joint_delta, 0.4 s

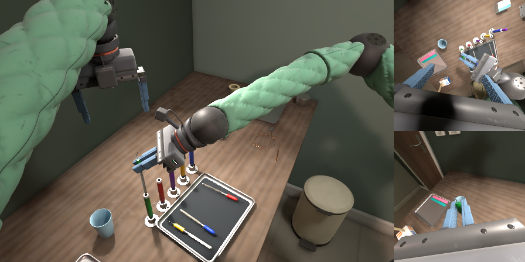R joints 110 -8 -95 97 -113 29 -130, 538 541 255, 15 85 -51, 98 -17 0, 11. L joints 7 119 15 107 124 -100 23, 542 559 426, 0 0 -100, 0 -100 0, 110. Torso joints 486. Camera 66 532 731, 74 -23 -63, -31 -95 -2

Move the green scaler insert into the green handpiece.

R494500498502489501506489
